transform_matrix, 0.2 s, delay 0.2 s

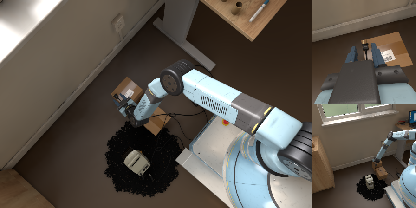R 835 217 257, 80 -6 -60, -7 -100 1, 40. Camera 538 281 1764, 7 -12 -99, -76 -65 2
matrix: 0.602 -0.073 0.795 0.835 -0.038 -0.997 -0.063 0.217 0.798 0.008 -0.603 0.257; gripper: 0.040

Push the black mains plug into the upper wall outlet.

matrix: 0.613 -0.091 0.785 0.838 -0.055 -0.996 -0.072 0.216 0.788 0.001 -0.615 0.256
